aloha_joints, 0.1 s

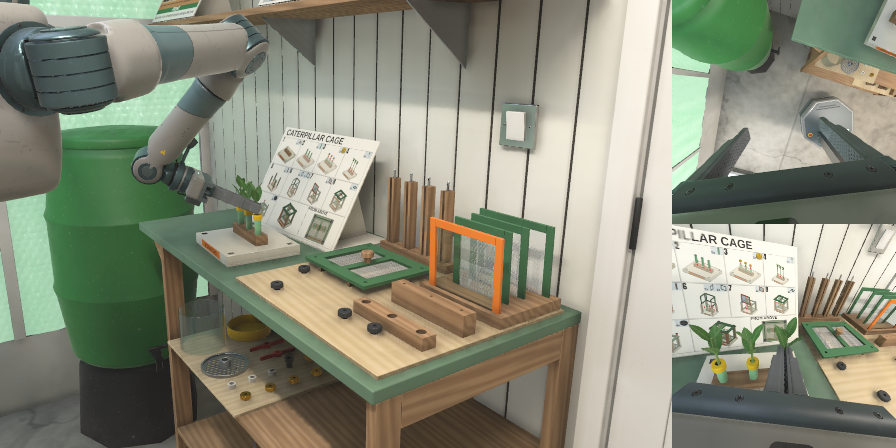R joints 99 -4 -137 112 -120 104 -14, 597 -135 119, 65 -62 -43, -69 -73 0, 2. L joints 109 79 -83 129 -70 108 -127, 397 420 338, 0 0 -100, 0 -100 0, 128. Torso joints 789. Base. Camera -484 -1012 456, 83 50 -26, 52 -86 0
[1.911, 1.373, -1.446, 2.244, -1.223, 1.880, -2.212, 1.00, 1.727, -0.063, -2.399, 1.954, -2.091, 1.823, -0.241, 0.02, 0.789, 0.000, 0.000, 0.000]

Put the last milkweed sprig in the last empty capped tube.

[1.911, 1.373, -1.446, 2.244, -1.223, 1.880, -2.212, 1.00, 1.727, -0.063, -2.399, 1.954, -2.091, 1.822, -0.241, 0.16, 0.789, 0.000, 0.000, 0.000]
